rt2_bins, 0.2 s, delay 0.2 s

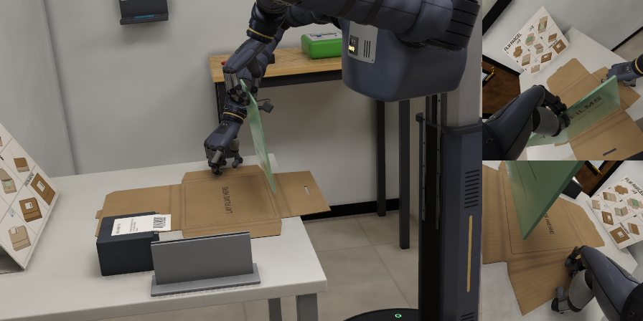R 371 -299 -2, 0 1 -100, 86 52 0, 28, tips 16 17 106, 16 76 107, 6 44 75, -10 40 67, -21 39 59. L 359 -101 246, -17 4 -99, -96 24 17, 1, tips 15 -38 124, 21 -54 125, 4 -54 125, -12 -53 121, -27 -52 109. Camera 812 1284 616, -27 -90 -34, -94 32 -9

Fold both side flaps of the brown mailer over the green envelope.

0 128 128 128 128 128 128 181 129 128 128 128 128 128 128 128 128 128 128 128 128 128 128 128 128 128 128 128 128 255 128 128 128 128 128 128 128 128 128 128 128 128 128 128 128
